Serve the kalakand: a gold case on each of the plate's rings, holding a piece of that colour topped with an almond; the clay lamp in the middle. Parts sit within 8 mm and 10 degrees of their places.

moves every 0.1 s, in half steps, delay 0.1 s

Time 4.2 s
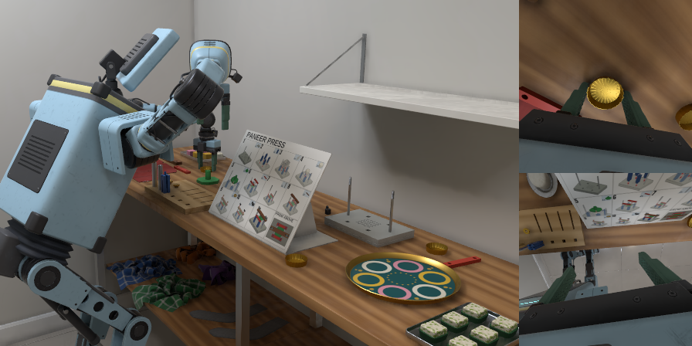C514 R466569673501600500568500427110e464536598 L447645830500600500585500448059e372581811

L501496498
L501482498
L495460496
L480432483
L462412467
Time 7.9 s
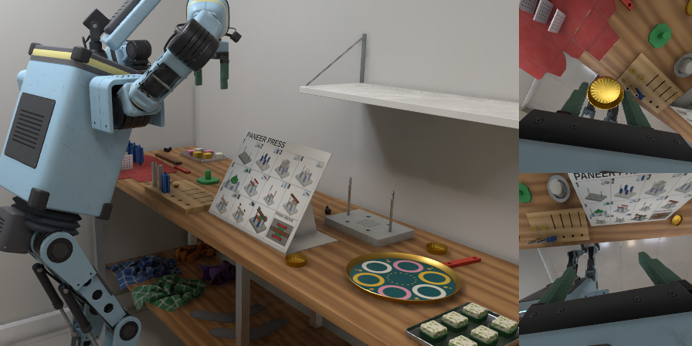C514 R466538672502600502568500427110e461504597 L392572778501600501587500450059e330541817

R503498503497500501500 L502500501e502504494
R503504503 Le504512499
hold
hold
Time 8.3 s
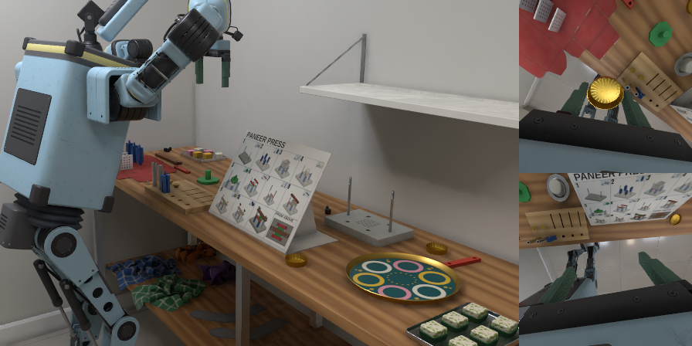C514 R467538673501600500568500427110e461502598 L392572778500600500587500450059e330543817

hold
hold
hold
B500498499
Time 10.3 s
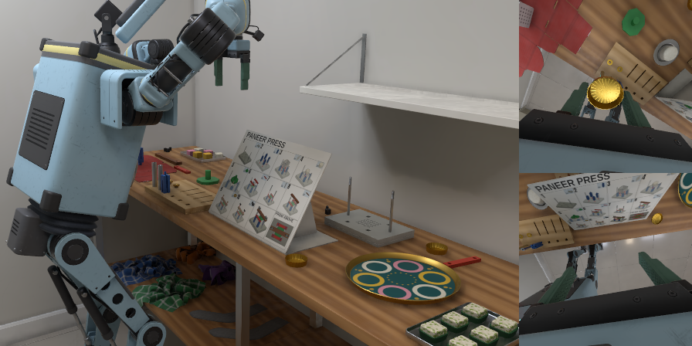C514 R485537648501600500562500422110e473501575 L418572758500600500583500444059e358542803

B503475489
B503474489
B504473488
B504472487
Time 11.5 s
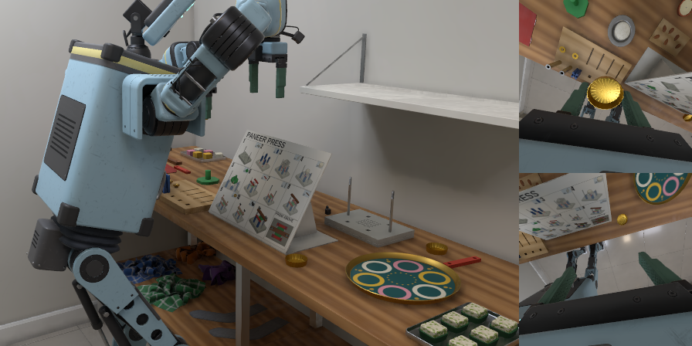C514 R510537605501600500552500415110e489502534 L457572723500600500575500434059e403542775

B505463484
B505463484
B504462484
B504462483
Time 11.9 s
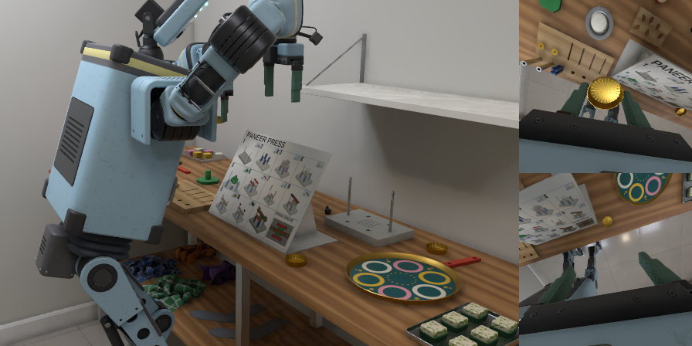C514 R517537589501600500549500413110e494502517 L470572709500600500572500431059e420542762

B505462483
B505461483
B505461483
B505460483
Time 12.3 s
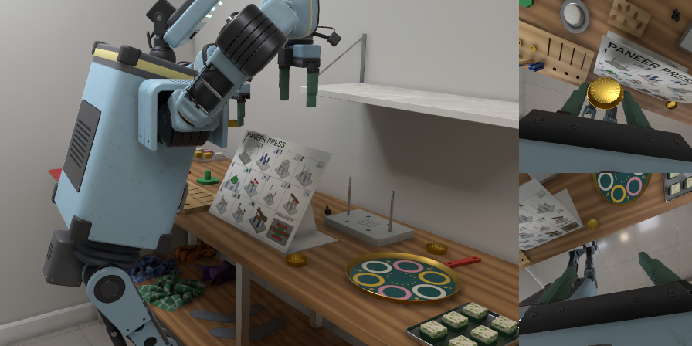C514 R526537570501600500544500410110e499502499 L485572692500600500568500427059e437542747

B505460483
B505459482
B505460482
B505459482
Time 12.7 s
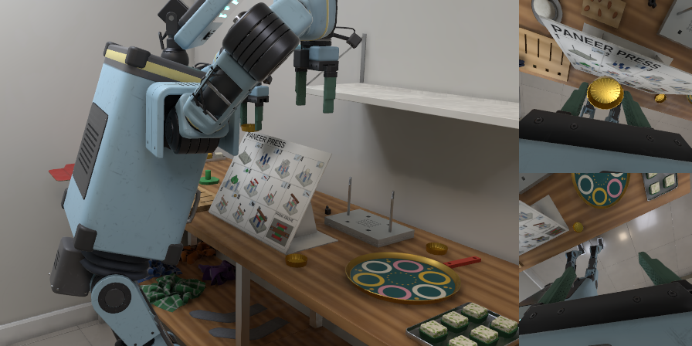C514 R533537549501600500539500408110e502502480 L499572673500600500564500423059e455542731

B505459482
B505459482
B505459482
B505459483
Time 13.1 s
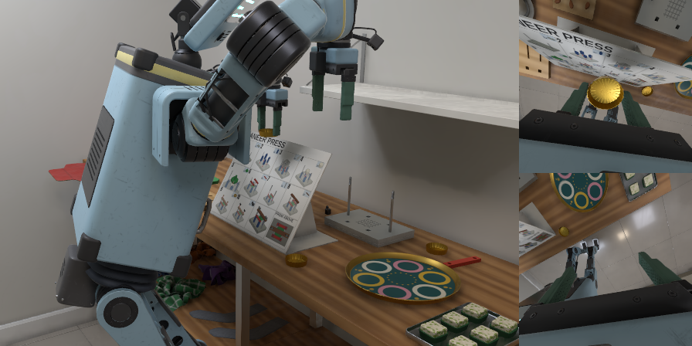C514 R539537527501600500534500406110e505502460 L512572653500600500560500420059e471542714

B505460483
B505460482
B505460482
B505460483
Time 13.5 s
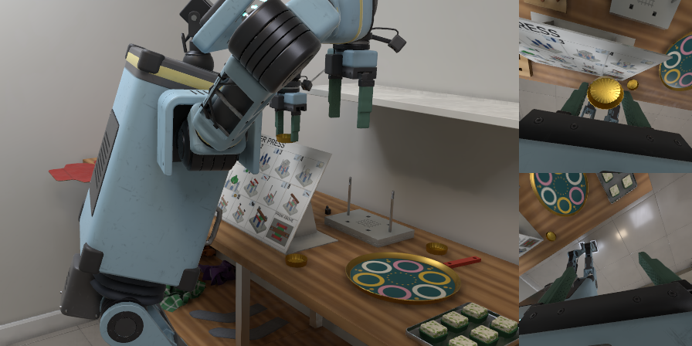C514 R545537504501600500528500404110e506502441 L526572631500600500555500417059e487542696

B505461483
B505461483
B505462483
B505461483
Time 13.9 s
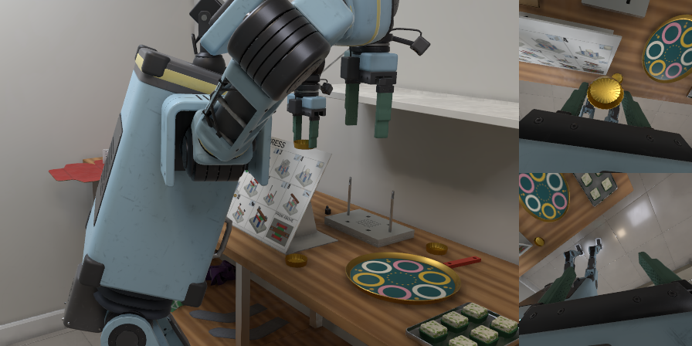C514 R548537486501600500524500403110e507502422 L535572614500600500551500414059e501542678

B505462484
B505463484
B504464484
B504464484
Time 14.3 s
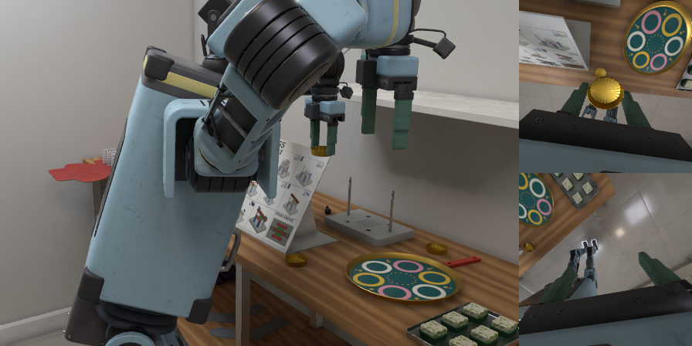C514 R551537465501600500519500402110e506502404 L544572594500600500547500412059e513542660

B505465485
B505466485
B504467486
B504468486
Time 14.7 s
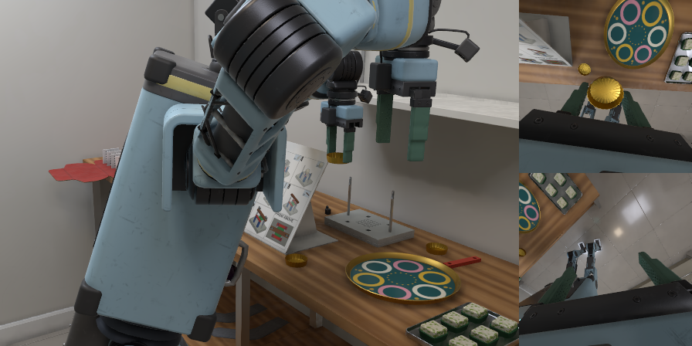C514 R553538445501600500514500401110e505502388 L553572573500600500542500409059e523542643

B504469486
B504470487
B504470487
B504471487
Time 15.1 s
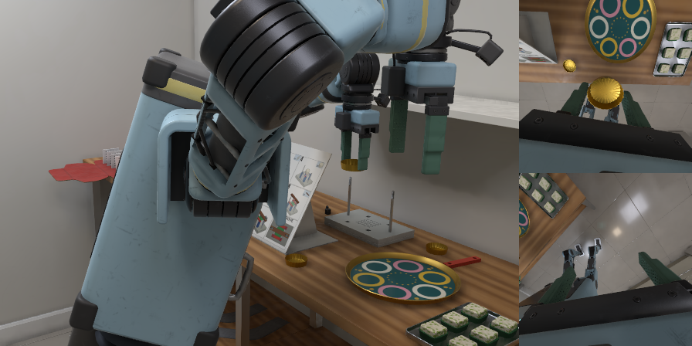C514 R553537430501600500510500400110e504502373 L558572559500600500539500408059e532542627

B503472488
B503474489
B503475489
B503476489
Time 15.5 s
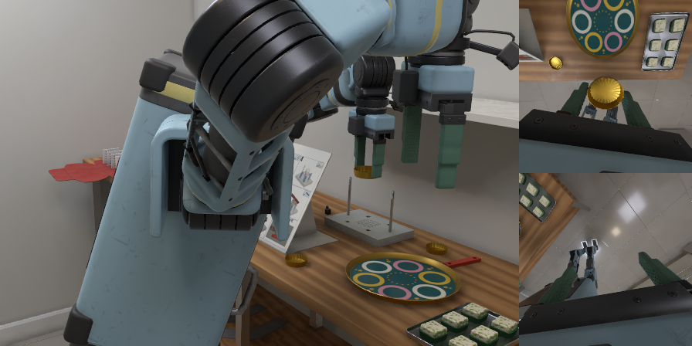C514 R553537416501600500506500400110e501502361 L562572544500600500535500407059e539542614

B503477490
B503478491
B503480491
B503481492
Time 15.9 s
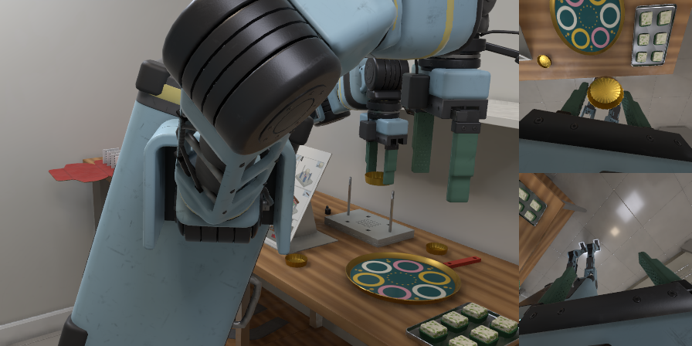C514 R553537404501600500503500400110e499502350 L566572532500600500533500405059e545542602

B502483493
B502484493
B502485493
B502486494
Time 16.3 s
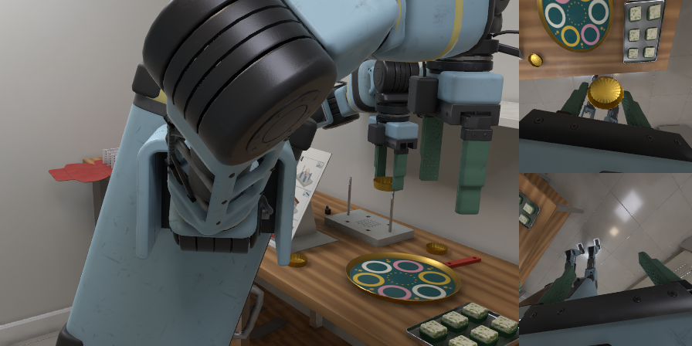C514 R552537395501600500501500400110e498502343 L568572523500600500531500405059e549542593

B502488495
B502489495
B501490495
B501492496
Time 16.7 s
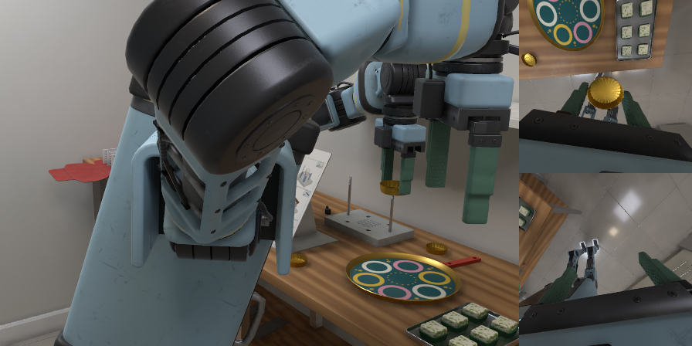C514 R552537389501600500500500400110e496502337 L570572516500600500529500404059e551542587

B501494498
B501495498
B500496498
hold
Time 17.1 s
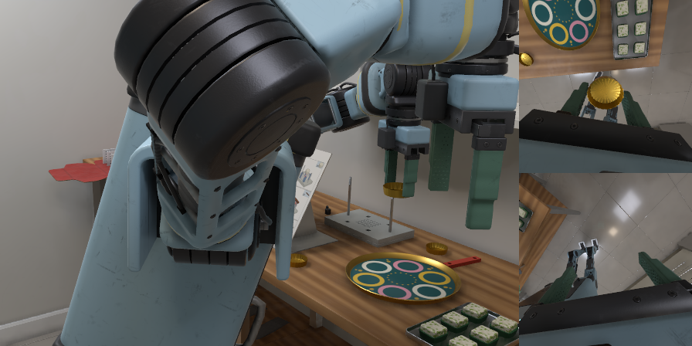C514 R552538386501600500499500400110e496502335 L570572513500600500528500404059e553542584

hold
hold
hold
hold
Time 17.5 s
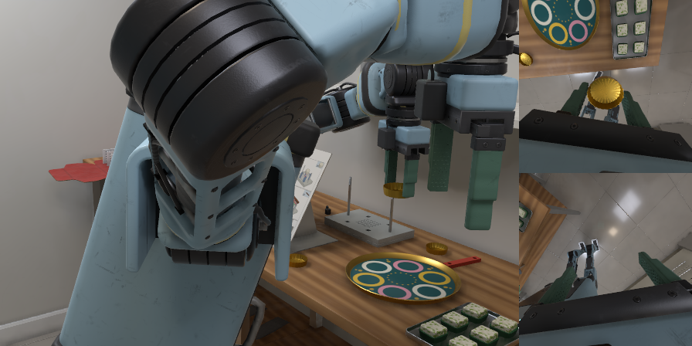C514 R551537386501600500499500400110e496502335 L570572513500600500528500404059e552542584

hold
hold
hold
L501502503
L505510512e488496513
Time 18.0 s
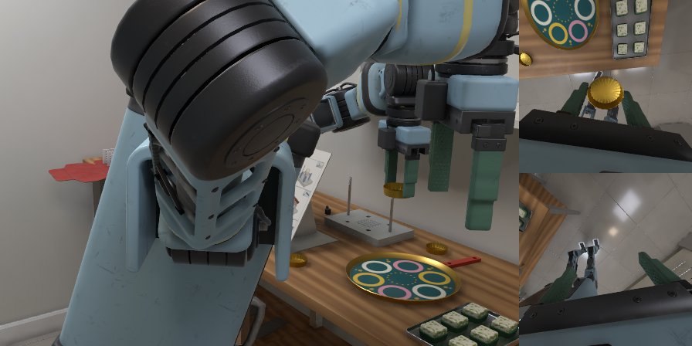C514 R551537386501600500499500400110e496502335 L570572513500600500528500404059e552542584

L510522528e472490529
L520540555e454494544
L530556577e442512555
L537566589500498500500e439528554
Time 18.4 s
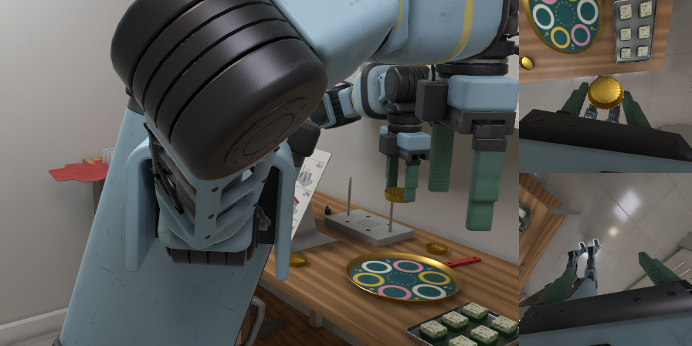C514 R551538386501600500499500400110e496502335 L574579522500600500528500404059e543542593

L539570594e438536549
L538572596e441530540
L538574598500498500500
L540572597
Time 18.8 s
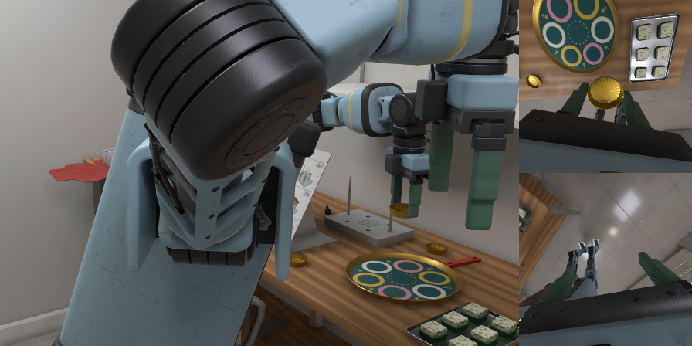C514 R551537386501600500499500400110e496501335 L583597546500600500530500405059e530549602

L540572597
L540572597500500500500
L540572597500498500500
L539574594
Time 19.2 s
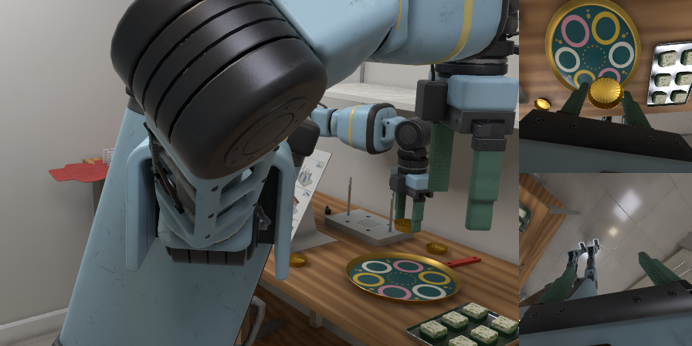C514 R551537386501600500499500400110e496501335 L590611566500600500530500405059e524554605

L540576591
L536580579
L530582564498498499500
L521566540
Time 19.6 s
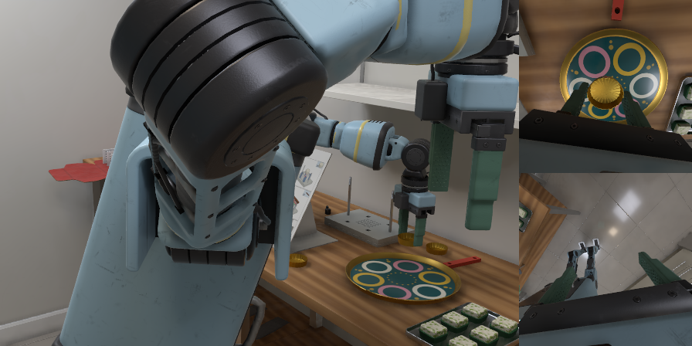C514 R551537386501600500499500400110e496501335 L598629585499600500531500405059e525559604

L510542516
L504520501501500498500
hold
L503500499
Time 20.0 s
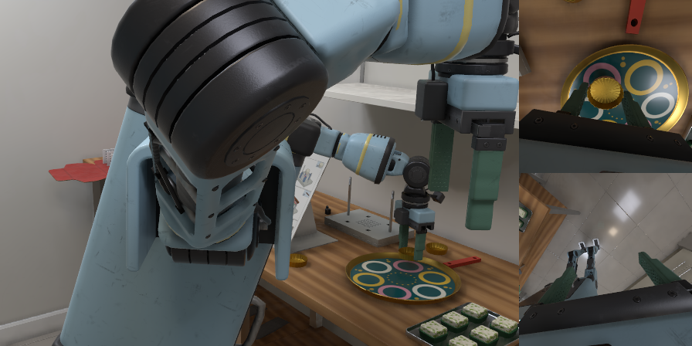C514 R551537386501600500499500400110e496501335 L599637589500600500531500405059e526561603

hold
L500502500
L500508506
L500514513
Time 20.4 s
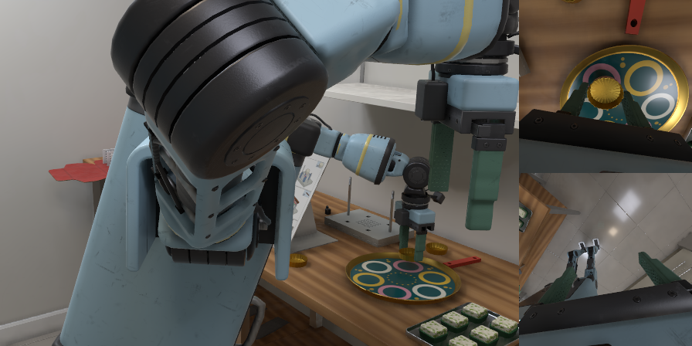C514 R551537386501600500499500400110e496501335 L599637590500600500531500405059e526561603

L499522510
L499526504
L499524502
L500516500
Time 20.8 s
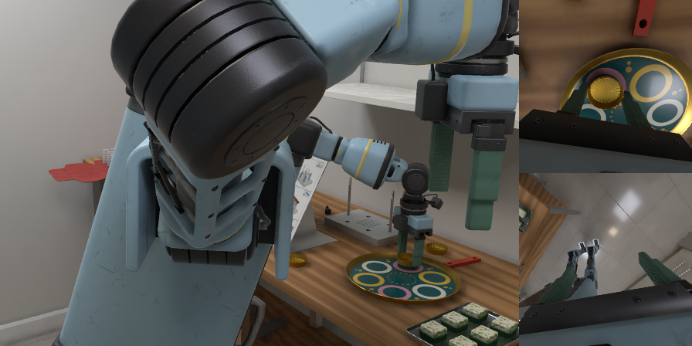C514 R551537386501600500499500400110e496501335 L599642591500600500531500405059e527563603

L500508500
hold
hold
L500500500500500500508
hold
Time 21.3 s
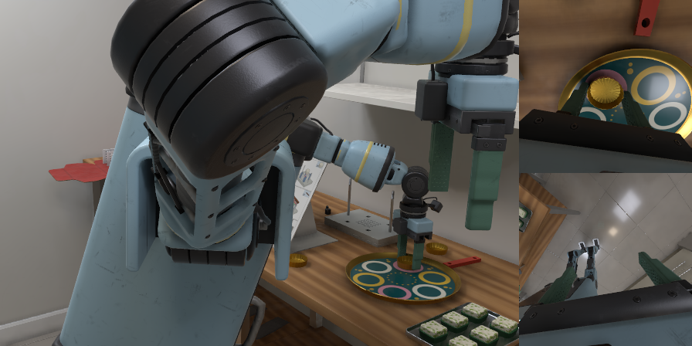C514 R551537386501600500499500400110e496501335 L599644591500600500531500405059e527564603

hold
hold
L500498500
L500486500
L502470501501500498500
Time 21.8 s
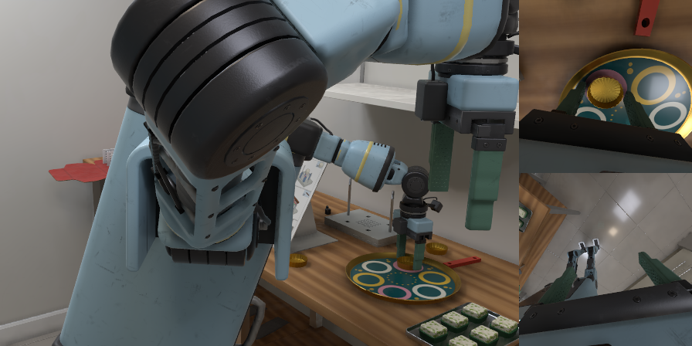C514 R551537386501600500499500400110e496501335 L599642591500600500531500405067e527563603

L512450510502500494500e496476507
L525434527503500490504
L547442551505500483500
L569464568508500475500
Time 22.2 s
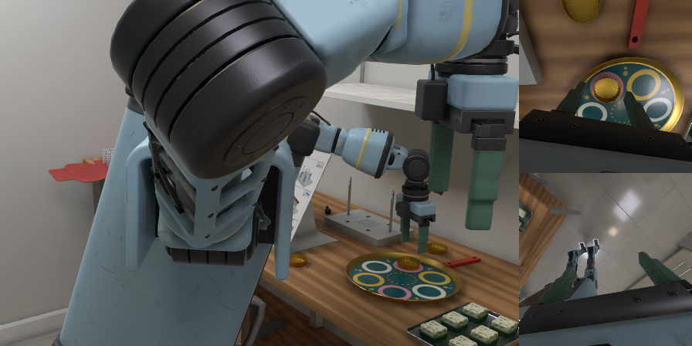C514 R551537386501600500499500400110e496501335 L605630597508600503531500405071e526559604

L580484578509500471500
L582498579510500470500
L573516574509500471500
L562526562508500475500
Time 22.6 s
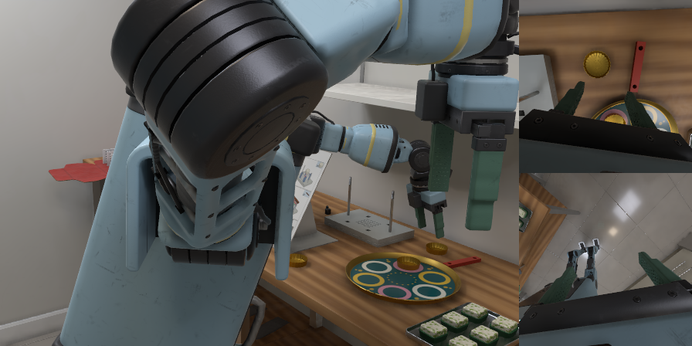C514 R551537386501600500499500400110e496501335 L622630614528595509531500405071e531561601

L540530538505500483500
L520530517
L506518506
L502506501501500498500
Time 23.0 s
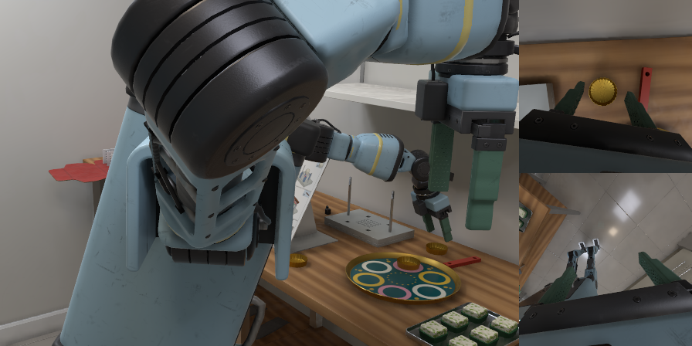C514 R551537386501600500499500400110e496501335 L627635620535593511531500405071e534565598

hold
hold
L494514500
L490526499
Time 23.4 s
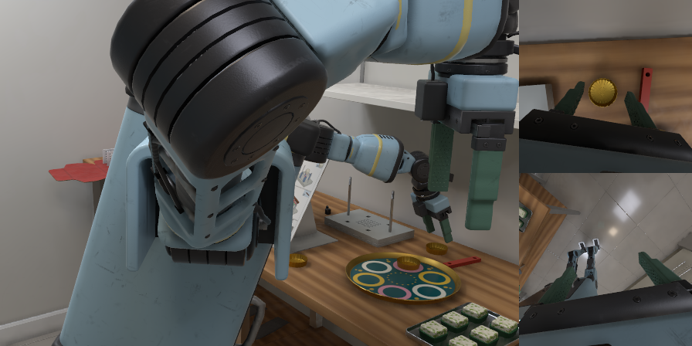C514 R551537386501600500499500400110e496501335 L627636620536593512531500405071e534565598

L492534498
L496536499
L498530499e508506494
L500520500500500500497
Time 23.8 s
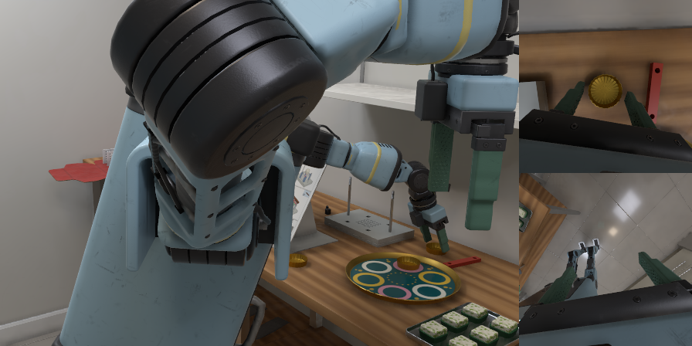C514 R551537386501600500499500400110e496501335 L625644620536593512531500405071e534567597

hold
L500504500500500500497
hold
L500502500500500500497
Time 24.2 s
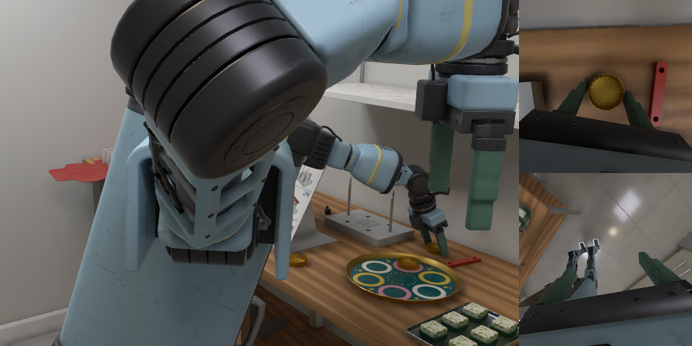C514 R551537386501600500499500400110e496501335 L625645620536593512531500405062e535568597

hold
L500500500500500500497
hold
L498500499500500500497
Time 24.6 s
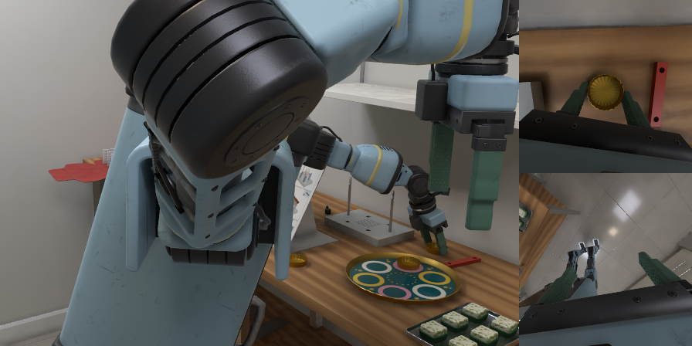C514 R551537386501600500499500400110e496501335 L625645620536593512531500405059e535568597

hold
L500496500
L500482500500500500496
L499464496500500500509
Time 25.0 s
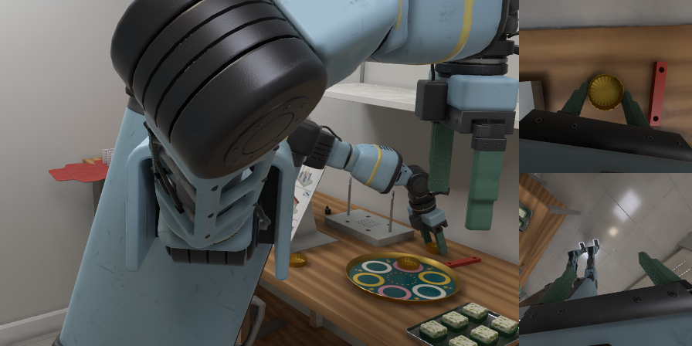C514 R551537386501600500499500400110e496501335 L625643619536593512531500405057e534567598

L491440476
L482428450
L472442417
L463468392
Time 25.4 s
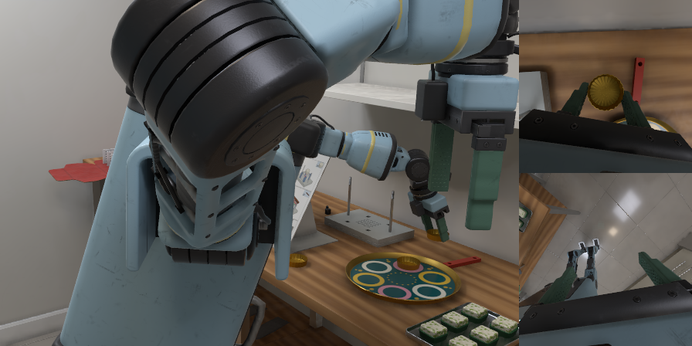C514 R551537386501600500499500400110e496501335 L622630609536592512531500405058e527561603

L461486380501500503500
L461500380e494494504
L462518389e503502499
L466532403e511514493
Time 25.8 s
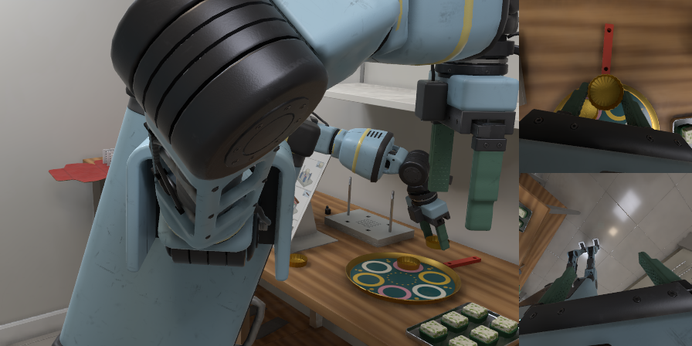C514 R551538386501600500499500400110e496502335 L614630583536593512531501405058e525560604

L480536437498500499500e513512492
L491538470e511514493
L499520491
hold
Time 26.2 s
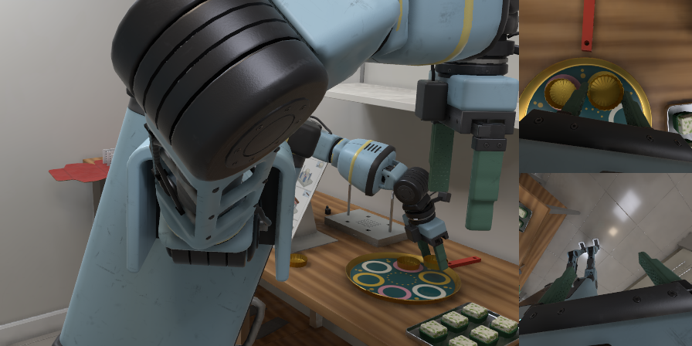C514 R551537386501600500499500400110e496502335 L611636574536593512531500405058e526563603

hold
hold
L502510501
L502522501
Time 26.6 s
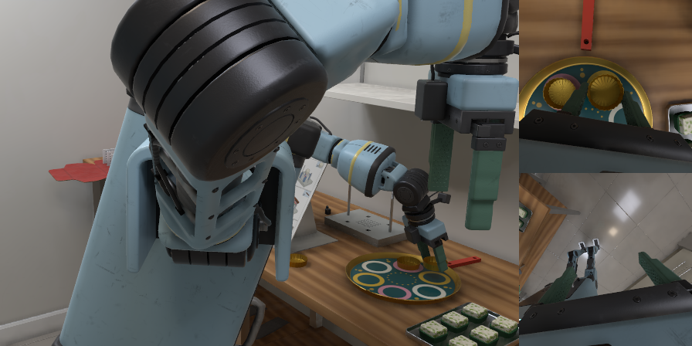C514 R551537386501600500499500400110e496502335 L611638574536593512531500405058e527563603

L502526501
L501524498
L501520498
L500516500
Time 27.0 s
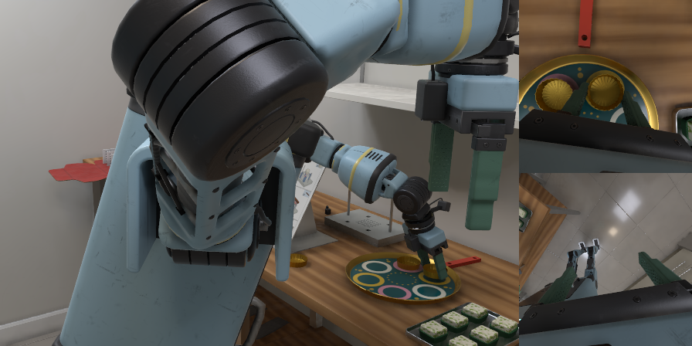C514 R551537386501600500499500400110e496502335 L611642574536593512531500405058e528565602

hold
hold
hold
L500500500500500500510
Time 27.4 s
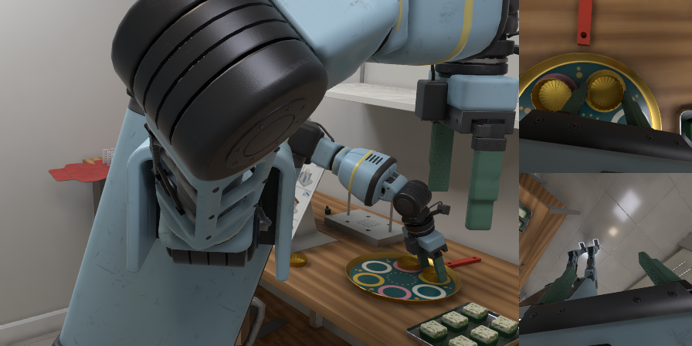C514 R551537386501600500499500400110e496502335 L611643574536593512531500405058e528565602

L500500500500500500508
hold
hold
L500492500
L500478500
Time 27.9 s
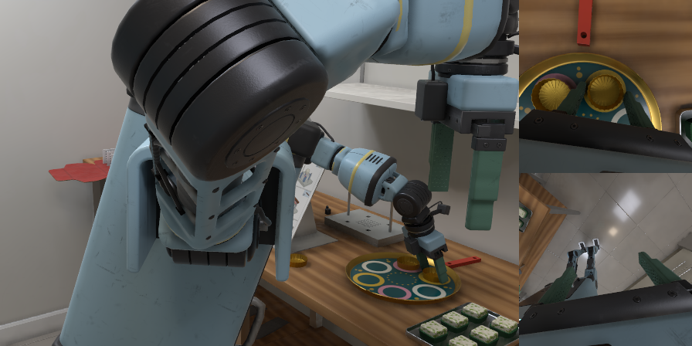C514 R551537386501600500499500400110e496502335 L611643574536593512531500405066e528565602

L495454496
L485428489499500504500
L471412478498500506500
L454408466499502508500
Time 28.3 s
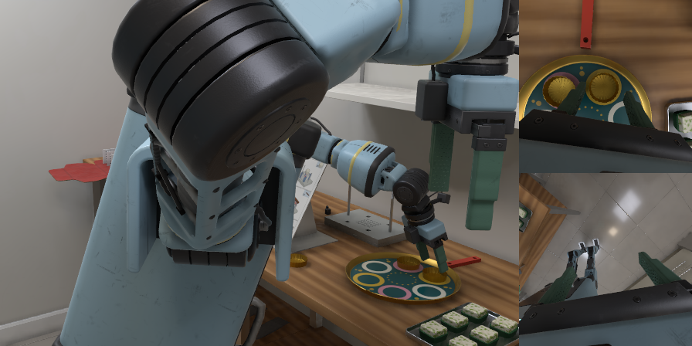C514 R551537386501600500499500400110e496502335 L609631572534593511531500405066e524560604

L443410456498504512500e484466512
L436414450496504513500e489468507
L430420448496502513500e492476504
L429426446495502515500e497478503
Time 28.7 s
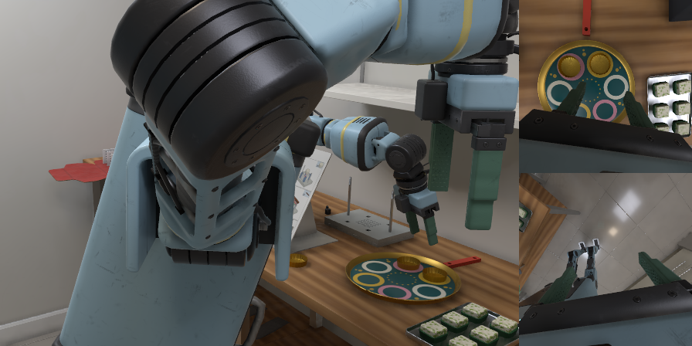C514 R551537386501600500499500400110e496501335 L594609561526596508529500404066e521554607

L429424446495504515500
L429424446497504516500
L429422446498502514500
L430422444498502514500
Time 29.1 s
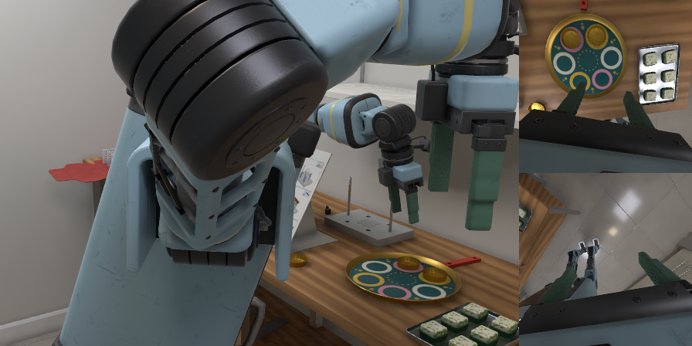C514 R551537386501600500499500400110e496502335 L581594550517598505527500404066e523549606

L430424444497504516500
L429424446495504515500
L431426446495502515500e534464479
L436432450498502514500e534460479
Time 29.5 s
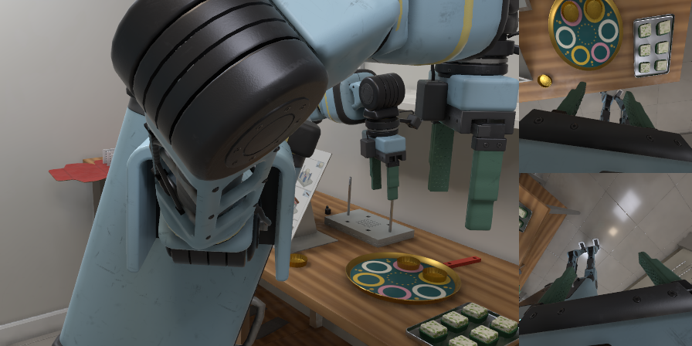C514 R551537386501600500499500400110e496501335 L566577538508600502525500403066e529543603

L450446461498502512500
L467464473498502508500
L482480484498502506500
hold
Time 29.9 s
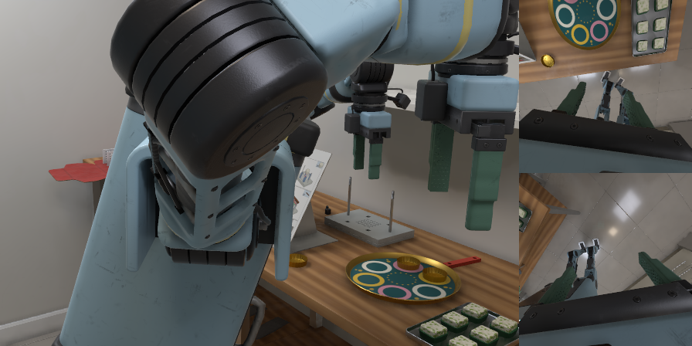C514 R551538386501600500499500400110e496501335 L556567531501600501523500403066e534538600

hold
L500500500
hold
hold
B500502501
